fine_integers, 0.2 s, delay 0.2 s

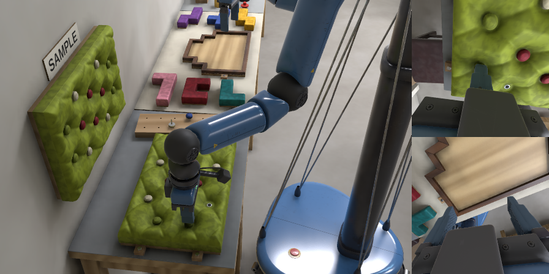R 506 -259 159, 0 0 -100, 0 -100 0, 94. L 282 602 65, 0 0 -100, 26 -96 0, 0. Base. Camera -65 1231 886, 33 -71 -63, -92 -40 -3
50574,-25896,15882,31414,1,-5,9400,28201,60230,6456,31126,4181,15,0,0,0,0

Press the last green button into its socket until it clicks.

50580,-25902,15874,31416,0,-3,9400,28156,60173,4722,31125,4181,16,42,-10,-10,-2
